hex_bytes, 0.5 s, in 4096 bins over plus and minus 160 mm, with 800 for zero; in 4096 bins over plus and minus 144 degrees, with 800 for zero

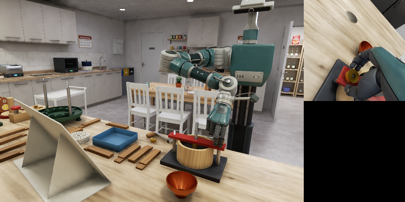R 264 321 671, -6 100 2, -49 -1 -87, 39, tips 14 20 124, 24 74 125, 7 74 125, -10 40 66, -21 39 59. Base. Camera 447, 0 24 97, 100 -1 0

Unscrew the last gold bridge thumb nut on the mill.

7F78117F68337EAB6197F800800800800800800800800800800800800800800800800800800
